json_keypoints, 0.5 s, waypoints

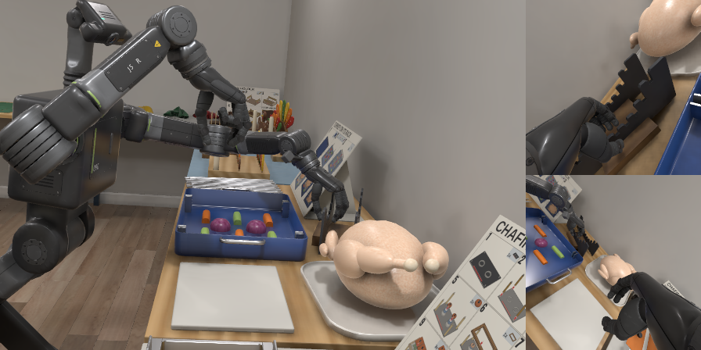R 421 -292 1182, 0 1 -100, 90 43 0, 32, tips 15 23 124, 24 70 125, 7 70 125, -10 41 66, -22 39 59. L 667 151 925, 8 -6 -99, -94 33 -10, 24, tips 15 -27 124, 21 -67 126, 4 -66 125, -12 -67 122, -28 -69 109. Base. Camera 574 -1347 1349, -6 98 -21, 99 8 8
{"right": {"points": [420.9, -293.0, 1301.8, 397.4, -303.4, 1181.7, 444.8, -281.1, 1181.9], "thumb": [15.2, 23.0, 124.1], "index": [24.0, 70.5, 125.4], "middle": [6.6, 70.2, 125.4], "ring": [-9.8, 40.6, 66.1], "little": [-21.7, 39.1, 59.4]}, "left": {"points": [657.4, 158.5, 1044.5, 646.5, 158.2, 923.0, 688.1, 143.4, 927.4], "thumb": [15.0, -27.1, 124.3], "index": [20.9, -66.7, 125.9], "middle": [4.1, -66.2, 124.9], "ring": [-12.4, -67.1, 121.6], "little": [-27.7, -69.3, 109.4]}, "base": [0.0, 0.0, 0.000]}

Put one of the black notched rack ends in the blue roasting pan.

{"right": {"points": [420.8, -293.3, 1301.7, 397.4, -303.6, 1181.6, 444.6, -281.3, 1181.8], "thumb": [15.4, 22.4, 124.0], "index": [23.9, 70.0, 125.2], "middle": [6.5, 70.1, 125.4], "ring": [-9.9, 40.7, 65.4], "little": [-21.5, 39.4, 59.3]}, "left": {"points": [657.7, 158.1, 1026.0, 646.8, 157.8, 904.5, 688.8, 143.3, 908.9], "thumb": [15.2, -27.0, 124.4], "index": [21.4, -66.6, 125.7], "middle": [4.1, -66.4, 125.3], "ring": [-12.4, -67.0, 121.7], "little": [-27.6, -69.4, 109.3]}, "base": [-0.3, 0.0, 0.000]}
